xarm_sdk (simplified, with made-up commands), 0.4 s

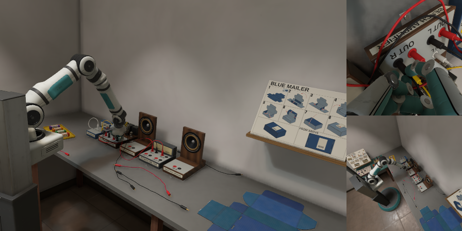R 701 -85 72, 49 32 -81, 87 -12 48, 23, tips 0 24 110, 11 0 143, -16 -18 81, -3 10 143, -16 -5 147. Base. Camera -770 -934 787, 91 29 -30, 33 -94 9
arm.set_servo_cartesian([701.0, -84.8, 72.1, 149.1, -19.9, 93.7])
arm.set_gripper_position(122)
arm.move_thumb(0.0, 23.7, 109.5)
arm.move_index(11.4, 0.3, 143.2)
arm.move_middle(-15.6, -18.5, 81.4)
arm.move_ring(-2.8, 9.7, 142.8)
arm.move_little(-15.7, -5.2, 146.8)
base.move(0.0, 0.0, 0.0)

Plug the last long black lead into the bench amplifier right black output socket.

arm.set_servo_cartesian([705.7, -81.1, 76.3, 149.8, -19.6, 93.5])
arm.set_gripper_position(105)
arm.move_thumb(0.0, 28.3, 99.9)
arm.move_index(-2.6, 1.2, 135.8)
arm.move_middle(-12.2, -16.5, 92.8)
arm.move_ring(2.3, -3.0, 134.4)
arm.move_little(-15.4, -5.0, 146.6)
